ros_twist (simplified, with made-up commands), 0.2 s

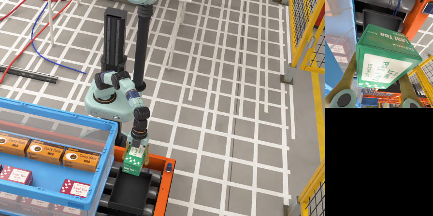R 419 241 349, 31 3 -95, 6 100 5, 84. Camera 1501 388 1797, -70 -5 -71, -18 98 12

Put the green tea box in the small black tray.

twist: {linear: {x: 0.042, y: 0.009, z: -0.225}, angular: {x: 0.01, y: 0.01, z: 0.22}}
gripper: {position: 0.082}
